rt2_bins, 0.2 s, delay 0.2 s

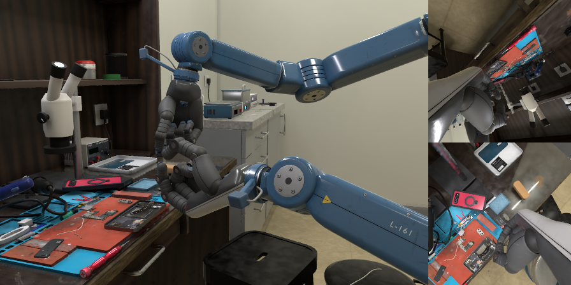R 827 99 127, 1 73 -68, 22 -67 -71, 0, tips 24 58 154, 27 74 157, 9 64 89, -14 61 79, -31 59 72. L 745 249 156, 83 -22 51, -45 27 85, 3, tips 25 -49 155, 25 -84 157, 9 -62 105, -14 -57 94, -30 -56 85. Camera 441 861 307, 30 -94 -18, -95 -31 0

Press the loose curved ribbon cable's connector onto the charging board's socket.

0 130 128 136 149 147 121 254 128 128 128 128 128 128 128 128 128 128 128 128 128 128 128 136 100 123 153 120 125 248 128 128 128 128 128 128 128 128 128 128 128 128 128 128 128
